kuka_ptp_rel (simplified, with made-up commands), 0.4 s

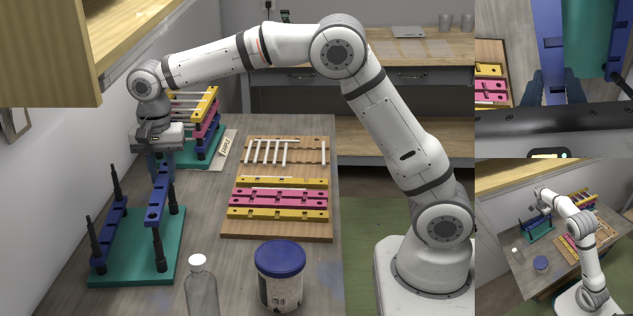R joints 3 27 79 0 73 -101, 641 -27 155, 0 0 -100, 99 14 0, 28. Torso joints 276. Base. Camera 307 855 706, 16 -86 -49, -99 -15 -6

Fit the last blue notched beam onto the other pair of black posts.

PTP_REL {A1 0.00, A2 1.67, A3 4.02, A4 0.00, A5 -5.69, A6 -0.02}
GRIP(1.0)
